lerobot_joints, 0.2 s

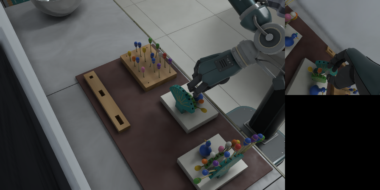R joints 108 17 -111 113 58 -95 100, 523 -9 1012, 11 -31 -94, 98 -13 16, 13, tips 15 33 124, 25 62 125, 6 60 125, -10 40 59, -22 40 54. Torso joints 700. Base. Camera 905 301 1585, -32 -52 -79, -85 53 0
{"j1.pos": 108.0, "j2.pos": 17.0, "j3.pos": -111.4, "j4.pos": 112.7, "j5.pos": 58.0, "j6.pos": -94.7, "j7.pos": 100.2, "grip.pos": 13, "thumb_x.pos": 15.0, "thumb_y.pos": 33.3, "thumb_z.pos": 123.8, "index_x.pos": 24.6, "index_y.pos": 61.5, "index_z.pos": 125.4, "middle_x.pos": 5.6, "middle_y.pos": 60.3, "middle_z.pos": 124.9, "ring_x.pos": -9.8, "ring_y.pos": 40.4, "ring_z.pos": 59.2, "little_x.pos": -22.0, "little_y.pos": 40.3, "little_z.pos": 54.3, "t1.pos": 700.3, "forward.pos": 0.0, "left.pos": 0.0, "turn_left.pos": 0.0}

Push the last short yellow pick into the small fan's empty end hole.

{"j1.pos": 109.0, "j2.pos": 22.7, "j3.pos": -111.3, "j4.pos": 115.0, "j5.pos": 57.4, "j6.pos": -93.5, "j7.pos": 98.3, "grip.pos": 15, "thumb_x.pos": 15.3, "thumb_y.pos": 31.8, "thumb_z.pos": 123.8, "index_x.pos": 24.3, "index_y.pos": 61.3, "index_z.pos": 125.4, "middle_x.pos": 6.4, "middle_y.pos": 61.2, "middle_z.pos": 125.2, "ring_x.pos": -9.9, "ring_y.pos": 40.6, "ring_z.pos": 62.2, "little_x.pos": -20.9, "little_y.pos": 39.6, "little_z.pos": 57.9, "t1.pos": 700.3, "forward.pos": 0.0, "left.pos": 0.0, "turn_left.pos": 0.0}
